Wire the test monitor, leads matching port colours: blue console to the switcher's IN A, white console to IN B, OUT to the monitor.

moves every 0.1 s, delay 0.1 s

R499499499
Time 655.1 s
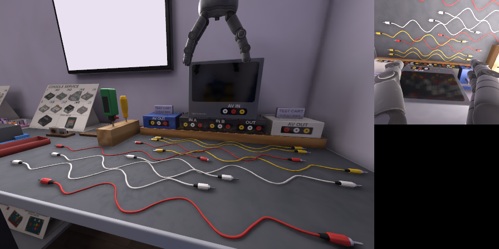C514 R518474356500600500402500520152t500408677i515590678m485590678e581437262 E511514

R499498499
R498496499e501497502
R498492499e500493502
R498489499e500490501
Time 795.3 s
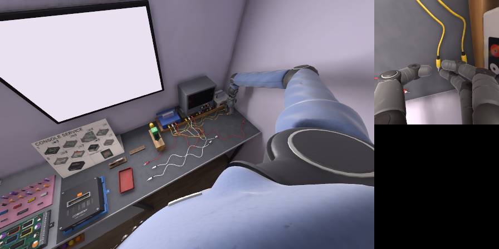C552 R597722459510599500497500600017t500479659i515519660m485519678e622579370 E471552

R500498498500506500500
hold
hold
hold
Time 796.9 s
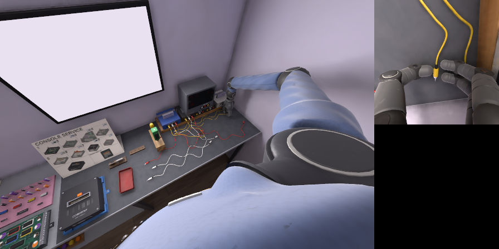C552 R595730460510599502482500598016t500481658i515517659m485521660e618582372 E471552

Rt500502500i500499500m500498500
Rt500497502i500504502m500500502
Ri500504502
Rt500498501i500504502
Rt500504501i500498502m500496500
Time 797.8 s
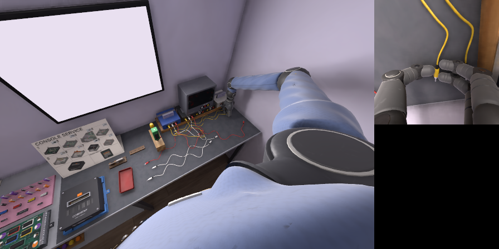C552 R595730460510599502481500598006t500485659i515514660m485514660e618582372 E471552

R500498499500498500500i500495500m500495500
Rt500498500i500495500m500500499
R499499498500499500500t500503497i500497498m500496497
Rt500511493i500492495m500490494
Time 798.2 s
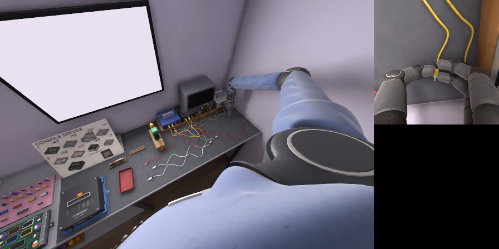C552 R595730460510599502479500598003t500485659i515510661m485512661e619581372 E471552

R500498498t500517490i500488492m500486493
Rt500519488i500486491m500484491
R500497498
R501491498
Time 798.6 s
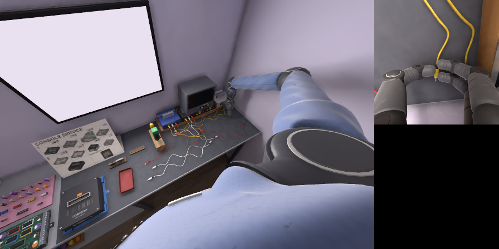C552 R595730460510599502478500598002t500487659i515510661m485513661e619581372 E471552

R502483498
R505471497
R506462496501500500500
R507454498502499500500e518478491
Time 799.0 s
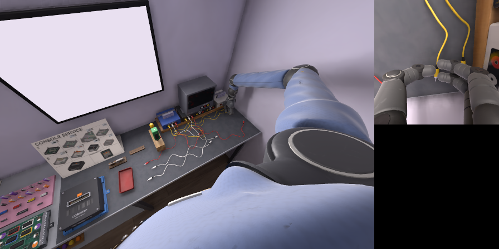C552 R597721459510599503478500598002t500487659i515510661m485513661e623578370 E471552

R507451500502499501500e517478491
R507449502503499501500e518480489
R506450504504498501500e517482489
R506450505505498502500
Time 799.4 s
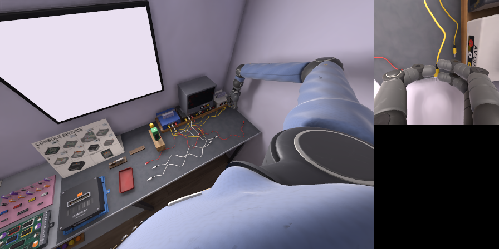C552 R600701460509599508476494597002t500487659i515510661m485513661e633568364 E471552

R506450506505498502500
R507449505505498502500
R506449504506497502500
R505449503506497502500
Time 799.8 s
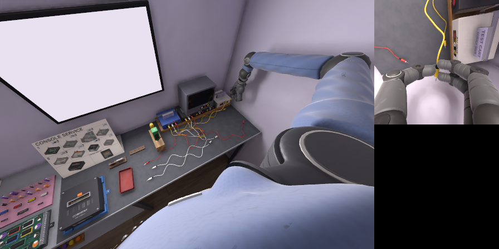C552 R603679463505598517473485595002t500487659i515510661m485513661e643560356 E471552

R504449502507497502500
R502449502508497502500
R502450501508497502500
R501450500509497503500
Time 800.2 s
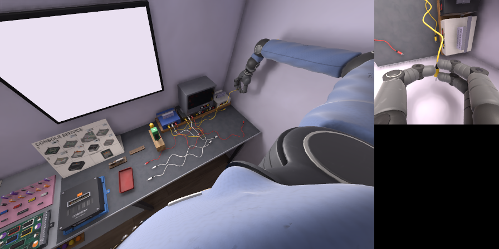C552 R604657465502596528470474592002t500487659i515510661m485513661e652555346 E471552

R500449499510496503500
R500449498510496503500
R500448499509496503500
R500449499509496503500
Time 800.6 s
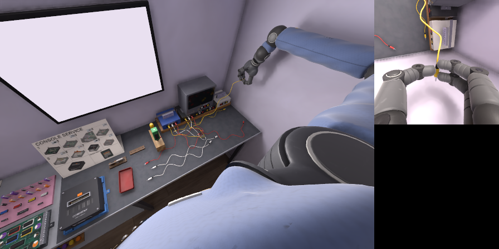C552 R605635466496591542466460585002t500487659i515510661m485513661e660551335 E471552

R500451499509496503500
R500451499510496503500
R500455499509497503500e511501482
R500465498507497503500
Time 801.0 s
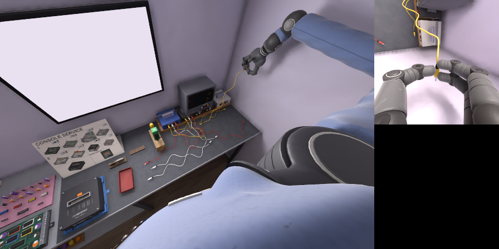C552 R605614467490584553463447576002t500487659i515510661m485513661e666549326 E471552

R500475499505498502500
R499486499
hold
hold
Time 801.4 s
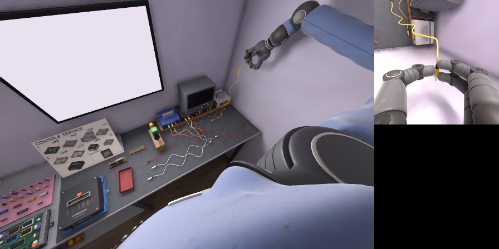C552 R605605467487581558463442572002t500487659i515510661m485513661e668549322 E471552

hold
hold
hold
hold
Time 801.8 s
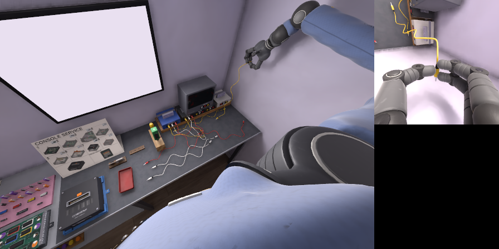C552 R605605467487581558463442572002t500487659i515510661m485513661e668549322 E471552

hold
hold
hold
hold
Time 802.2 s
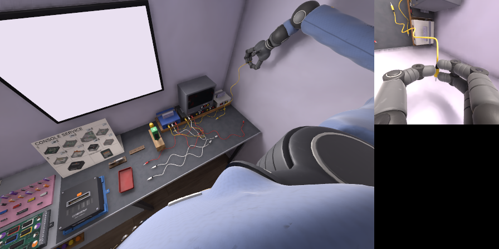C552 R605605467487581558463442572002t500487659i515510661m485513661e668549322 E471552

hold
hold
hold
hold
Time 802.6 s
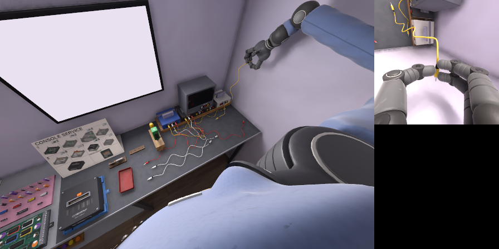C552 R605605467487581558463442572002t500487659i515510661m485513661e668549322 E471552

hold
R503497488
R508497477500499500500
R513496465
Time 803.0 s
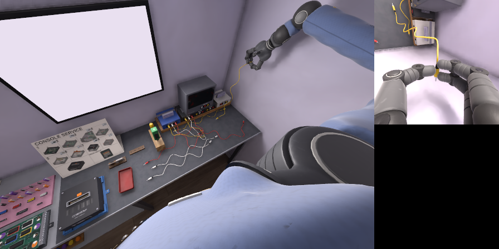C552 R606605464487581558463442572002t500487659i515510661m485513661e669549320 E471552

R516496455500499500500
R518496450500498499500
R519497448499498499500
R518497447499498500500
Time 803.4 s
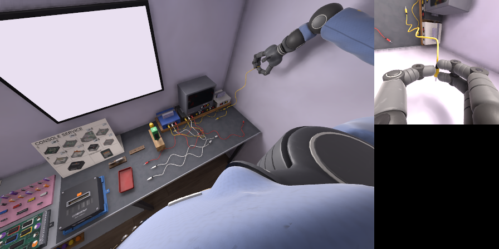C552 R613604445487580558460442571002t500487659i515510661m485513661e676547303 E471552

R518497447499498500500
R519497447499498500500
R520497446499498500500
R520497446499498500500
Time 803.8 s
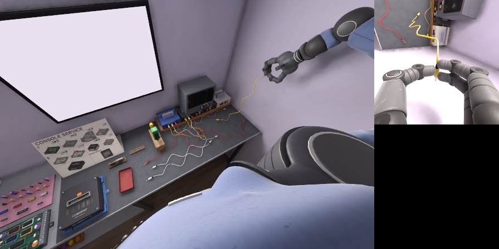C552 R621603423486581557459443571002t500487659i515510661m485513661e681545280 E471552

R519497446499498500500
R518497446499498499500
R514500448498496499500
R498511456497489496500
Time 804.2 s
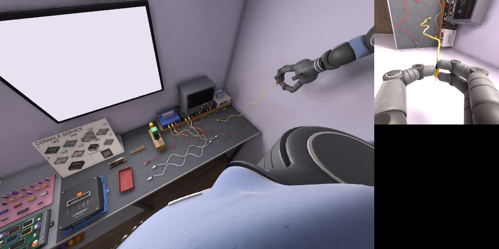C552 R630603400486581557456444570002t500487659i515510661m485513661e683542254 E471552

R480522468496483493500
R465529481495479492500
R457531492495477491500
R454533495495477491500
